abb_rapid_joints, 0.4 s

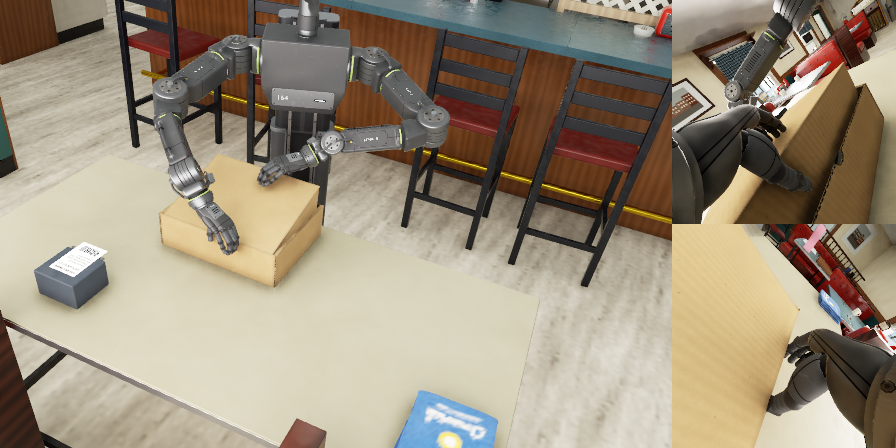R joints 81 34 -96 58 117 -48 -48, 648 -175 93, 1 0 -100, 50 86 0, 60, tips 12 2 105, 18 75 106, 3 76 105, -10 76 102, -23 76 91. L joints 75 38 -97 119 39 -24 43, 426 -67 151, 9 -43 -90, -39 82 -43, 68, tips 15 2 105, 18 -79 106, 4 -79 105, -10 -76 102, -23 -76 91. Torso joints 726. Base. Camera 1856 28 1031, -82 6 -58, 0 100 9
T_ROB_R: MoveAbsJ [80.9,34.0,-96.3,58.4,116.9,-47.6,-48.4], vmax, fine, tool0;
T_ROB_R: g_MoveTo 60.4;
T_ROB_R: Set_thumb [12.2,2.3,104.8];
T_ROB_R: Set_index [17.8,75.1,105.6];
T_ROB_R: Set_middle [3.2,75.5,105.1];
T_ROB_R: Set_ring [-10.2,75.6,102.0];
T_ROB_R: Set_little [-22.5,76.3,91.2];
T_ROB_L: MoveAbsJ [75.3,37.8,-97.0,119.5,39.1,-23.5,42.7], vmax, fine, tool0;
T_ROB_L: g_MoveTo 68.1;
T_ROB_L: Set_thumb [15.3,1.9,105.2];
T_ROB_L: Set_index [17.6,-78.9,105.7];
T_ROB_L: Set_middle [3.8,-78.6,105.2];
T_ROB_L: Set_ring [-10.4,-75.7,101.8];
T_ROB_L: Set_little [-22.6,-75.9,91.4];
Set_torso [726.3];
Set_base [0.0,0.0,0.0];

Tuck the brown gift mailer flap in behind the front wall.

T_ROB_R: MoveAbsJ [80.9,34.1,-96.5,58.8,116.7,-47.3,-47.9], vmax, fine, tool0;
T_ROB_R: g_MoveTo 58.5;
T_ROB_R: Set_thumb [17.2,4.3,104.8];
T_ROB_R: Set_index [17.8,75.3,105.5];
T_ROB_R: Set_middle [3.3,75.0,105.2];
T_ROB_R: Set_ring [-10.5,76.0,102.3];
T_ROB_R: Set_little [-22.8,76.5,91.3];
T_ROB_L: MoveAbsJ [74.3,37.7,-96.5,119.3,37.7,-23.4,42.8], vmax, fine, tool0;
T_ROB_L: g_MoveTo 53.4;
T_ROB_L: Set_thumb [12.4,-4.4,105.8];
T_ROB_L: Set_index [17.1,-76.9,106.4];
T_ROB_L: Set_middle [3.7,-78.4,105.2];
T_ROB_L: Set_ring [-10.4,-76.3,101.8];
T_ROB_L: Set_little [-22.7,-76.5,90.9];
Set_base [-0.1,0.0,0.0];
